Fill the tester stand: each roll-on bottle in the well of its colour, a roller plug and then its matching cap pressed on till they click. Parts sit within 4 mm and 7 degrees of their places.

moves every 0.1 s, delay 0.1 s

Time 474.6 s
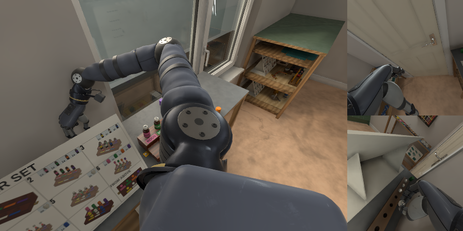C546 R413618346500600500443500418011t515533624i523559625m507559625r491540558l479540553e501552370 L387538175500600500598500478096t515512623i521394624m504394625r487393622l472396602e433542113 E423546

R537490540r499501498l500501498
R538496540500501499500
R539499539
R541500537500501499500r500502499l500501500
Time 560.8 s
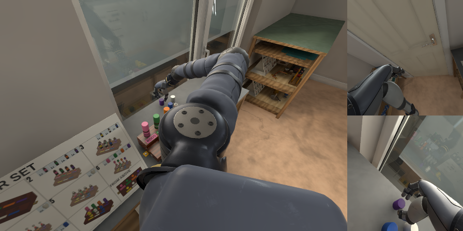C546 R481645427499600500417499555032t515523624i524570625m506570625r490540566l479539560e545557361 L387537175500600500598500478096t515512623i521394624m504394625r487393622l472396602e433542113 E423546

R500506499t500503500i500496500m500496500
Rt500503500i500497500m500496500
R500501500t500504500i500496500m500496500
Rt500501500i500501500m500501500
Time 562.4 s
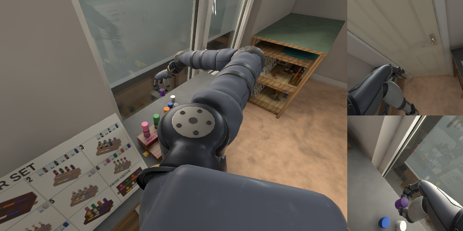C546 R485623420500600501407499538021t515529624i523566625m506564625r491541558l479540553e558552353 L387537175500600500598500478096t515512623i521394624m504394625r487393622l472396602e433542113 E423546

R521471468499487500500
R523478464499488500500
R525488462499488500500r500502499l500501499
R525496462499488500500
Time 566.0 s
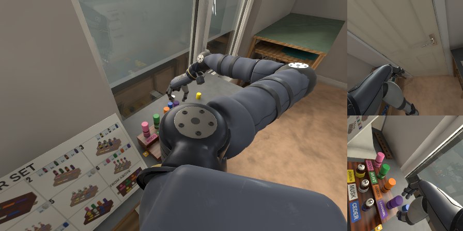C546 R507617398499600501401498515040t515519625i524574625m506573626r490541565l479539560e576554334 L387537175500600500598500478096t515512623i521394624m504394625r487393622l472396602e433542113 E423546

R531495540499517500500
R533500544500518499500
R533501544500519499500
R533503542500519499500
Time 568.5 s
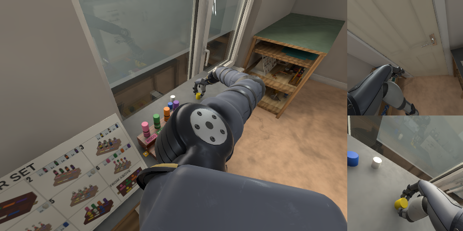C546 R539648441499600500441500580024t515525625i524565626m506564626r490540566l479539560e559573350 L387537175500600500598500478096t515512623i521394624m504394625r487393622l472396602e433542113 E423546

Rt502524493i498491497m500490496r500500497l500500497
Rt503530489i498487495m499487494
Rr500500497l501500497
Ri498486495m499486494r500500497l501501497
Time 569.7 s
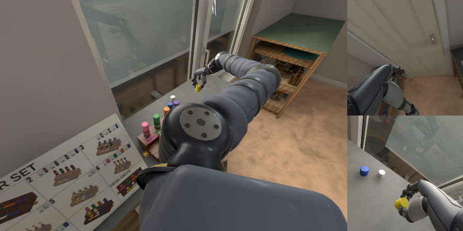C546 R535628437500600500428500569020t515529624i525564625m505563625r491541557l479540552e565561346 L387538175500600500598500478096t515512623i521394624m504394625r487393622l472396602e433542113 E423546

R469469467500485500500
R466476464499485501500r500501499l500501499
R464483462499485501500
R463491460499485501500
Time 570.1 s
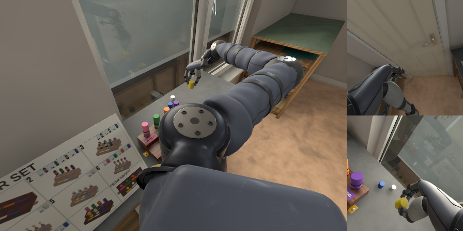C546 R520613421500600500413500549020t515529624i525564625m505563625r490542556l478541551e573552339 L387538175500600500598500478096t515512623i521394624m504394625r487393622l472396602e433542113 E423546

R462497459499485500500e505493493
R462499459500485500500e502493497
R464500458500485501500
R466500456499484501500
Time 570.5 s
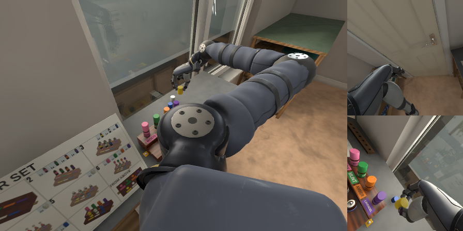C546 R504611403500600501404500528020t515529624i525564625m505563625r490542556l478542551e575550336 L387537175500600500598500478096t515512623i521394624m504394625r487393622l472396602e433542113 E423546

R468500455499484500500
R471500453500485500500
R476500450500485501500
R483500448499485501500
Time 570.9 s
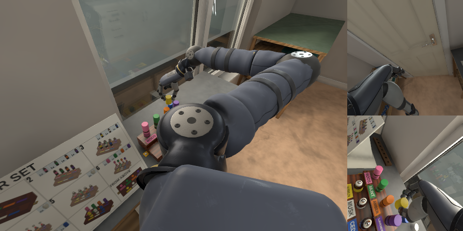C546 R491612383500600501400500505020t515529624i525564625m505563625r490542556l478542551e575548335 L387537175500600500598500478096t515512623i521394624m504394625r487393622l472396602e433542113 E423546

R489501447499485500500
R495504447499485500500
R498509450499486500500
R500516463499488500500
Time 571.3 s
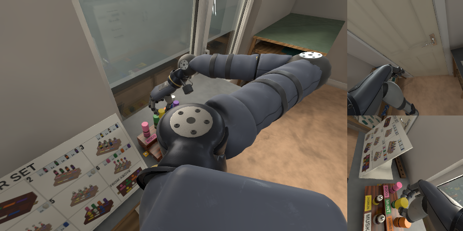C546 R487613360500600500402500483020t515529624i525564625m505563625r490542556l478542551e578547330 L387537175500600500598500478096t515512623i521394624m504394625r487393622l472396602e433542113 E423546

R501520478500491500500
R500517491
R500511497499498500500
R500505500
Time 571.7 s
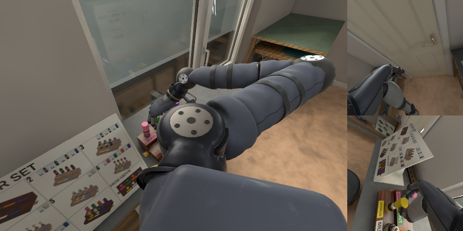C546 R487620351500600500404500472020t515529624i525564625m505563625r490542556l478542551e578549330 L387537175500600500598500478096t515512623i521394624m504394625r487393622l472396602e433542113 E423546

hold
hold
R501507499
R502515499
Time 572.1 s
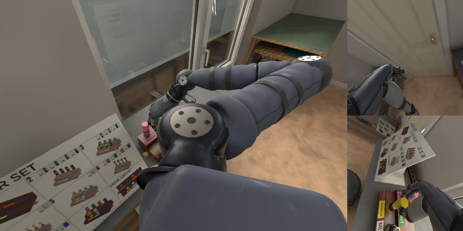C546 R487621351500600500404500472020t515529624i525564625m505563625r490542556l478542551e578549331 L387537175500600500598500478096t515512623i521394624m504394625r487393622l472396602e433542113 E423546

R501518499t502527490i497485495m500487495r500501500
R500517500
R500514500
R500510500
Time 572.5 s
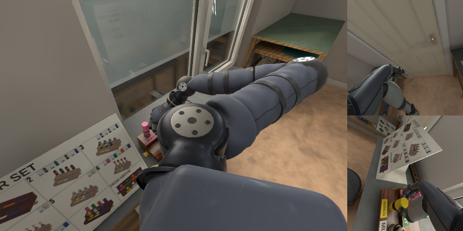C546 R487628351500600500404500472020t515529624i524564625m506564625r490543556l478542551e577551333 L387537175500600500598500478096t515512623i521394624m504394625r487393622l472396602e433542113 E423546

R500505500
hold
hold
hold
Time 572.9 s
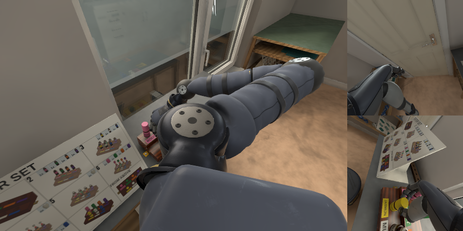C546 R487630351500600500404500472020t515529624i524564625m506564625r490543556l478542551e577551333 L387538175500600500598500478096t515512623i521394624m504394625r487393622l472396602e433542113 E423546

R500500500t502521493i498489497m500490496
Rt500507498i499496499m500496499
R500499500t500499500i500501500m500501500e503504497
R500497500t500498500i500502500m500502500e501503498
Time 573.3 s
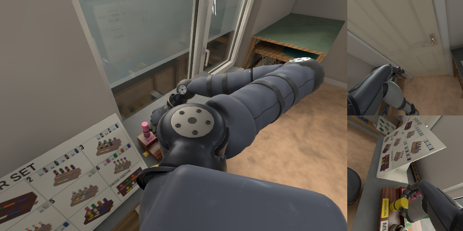C546 R487630351500600500404500472021t515528624i524565625m506564625r490543556l478542551e577551333 L387538175500600500598500478096t515512623i521394624m504394625r487393622l472396602e433542113 E423546

R501491500t500498500i500503500m500503500
R501486500t500497500i500504500m500504500
R504486501t500496500i500504500m500505500r500498504l500499504
R507491502t501498500i500502500r500499504l500499503
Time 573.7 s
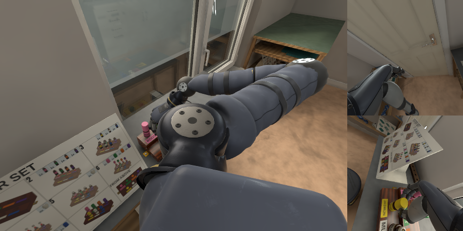C546 R488625351500600500404500472029t514524624i524569625m506568626r490543556l478542551e578550331 L387537175500600500598500478096t515512623i521394624m504394625r487393622l472396602e433542113 E423546

R510498504r500498507l501498506
R512503505l500500503
R508509504r500499505l500500503
R503514502m501500500r500500502l500500502
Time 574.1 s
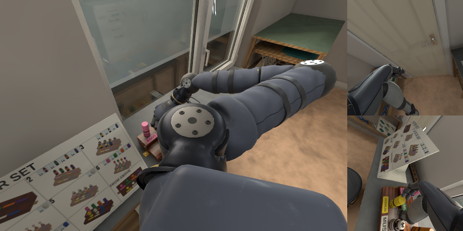C546 R492625353500600500404500472033t515523624i524570625m506571626r490540563l478540557e580551328 L387537175500600500598500478096t515512623i521394624m504394625r487393622l472396602e433542113 E423546

R501517501r500500502
R502521501i499502501e496500507
R503521502l500500501e497496507
Ri500506503m501505503
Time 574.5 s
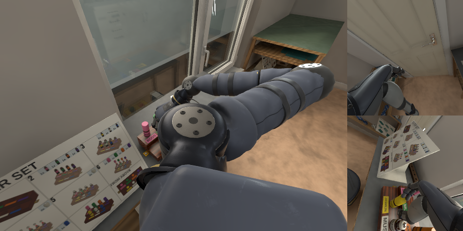C546 R491627354497600500404497472028t515523624i523566623m506567623r490540566l478540558e579552330 L387538175500600501598500478096t515512623i521394624m504394625r487393622l472396602e433542115 E423546

Ri500508503m501506503
Ri501509504m501507504l501499501
R505518504t500497500i501513504m501511504
R504507503i501515504m501512504
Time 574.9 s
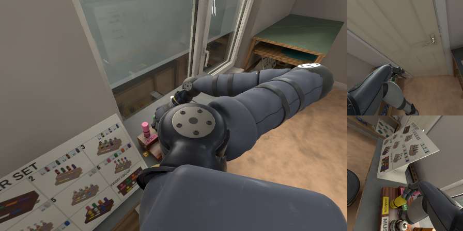C546 R491627353496600499404496472028t515523624i523566623m506567623r490540566l478539559e579553330 L387539175500600500598500478096t515512623i521394624m504394625r487393622l472396602e433542114 E423546

R504496503501500496500i501516504m500513504
R502486504501502497500i500513502m500510503
R500478507501504498500i500501500m500503501
R501476520501508499500i500494498m500495498
